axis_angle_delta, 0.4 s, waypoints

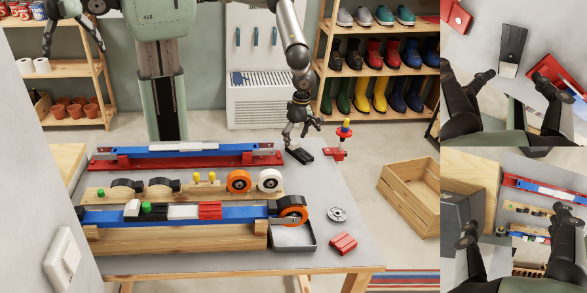R 503 -318 450, 0 0 -100, 0 100 0, 126, tips 0 -75 145, 23 74 147, 0 74 147, -23 74 147. L 653 352 73, -1 0 -100, 30 -95 -1, 64, tips 0 42 145, 23 -102 130, 0 -40 147, -23 -102 130. Base. Camera 1505 -233 768, -76 26 -59, 33 94 -2

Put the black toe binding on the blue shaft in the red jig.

right position: 0.1 0.1 0.1; rotation: -0.03 -1.00 0.07 0.1
left position: 0.1 0.8 -0.8; gripper: 6.6; thumb: 0.0 0.1 0.0; index: 0.0 -0.2 -0.1; middle: 0.0 -0.1 0.0; ring: 0.0 -0.2 -0.1
